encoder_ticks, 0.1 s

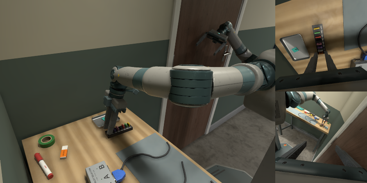R joints 67 30 -34 103 -65 85 -49, 543 -32 1135, -20 86 -48, 89 36 28, 128. L joints 51 109 -67 105 83 -75 95, 313 767 886, -1 25 -97, -100 -6 0, 31. Torso joints 631. Camera -292 967 1409, 77 -44 -46, -47 -88 4
2815,2389,1663,3218,1307,3020,1490,128,2634,3291,1291,3248,2990,1198,3130,31,631

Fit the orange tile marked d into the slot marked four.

2815,2389,1663,3218,1307,3020,1490,128,2633,3290,1291,3246,2991,1198,3129,12,631
